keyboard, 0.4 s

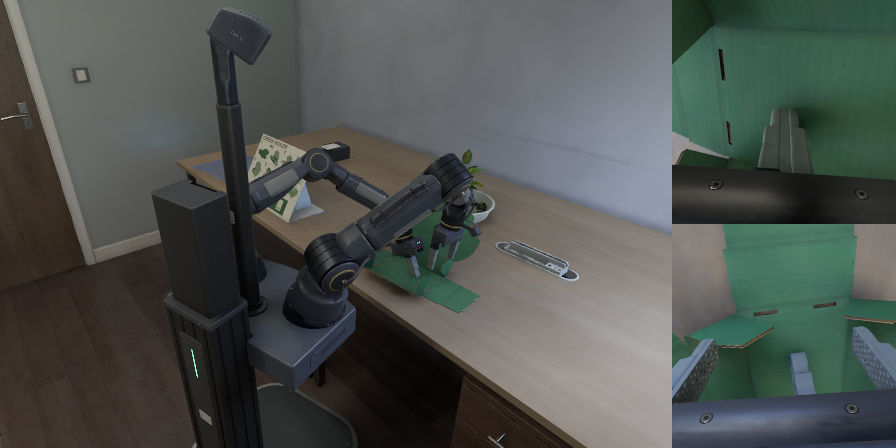R 338 758 1193, -15 99 -5, -70 -14 -70, 110. L 268 833 1229, 32 88 -36, -57 48 67, 0. Base. Camera 848, 0 46 89, 100 0 0

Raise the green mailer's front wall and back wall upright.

R> a24 f5 s23 x1
